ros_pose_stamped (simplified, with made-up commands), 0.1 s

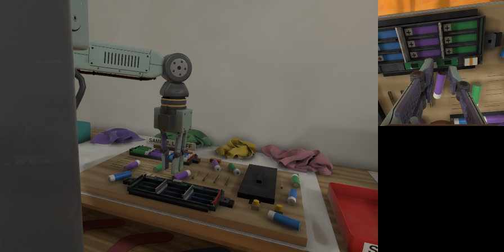R 673 -13 82, 0 0 -100, 20 98 0, 24. Base. Camera 66 -214 316, 95 25 -20, 26 -96 5
pose: {position: {x: 0.6730, y: -0.0134, z: 0.0819}, orientation: {x: -0.100, y: -0.995, z: 0.001, w: 0.000}}
gripper: {position: 0.0240}
base: {forward: 0.0000, left: 0.0000, turn_left: 0.000}

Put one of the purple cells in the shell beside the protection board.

pose: {position: {x: 0.7133, y: -0.0248, z: 0.0800}, orientation: {x: -0.159, y: -0.987, z: 0.001, w: 0.000}}
base: {forward: 0.0001, left: 0.0000, turn_left: 0.000}
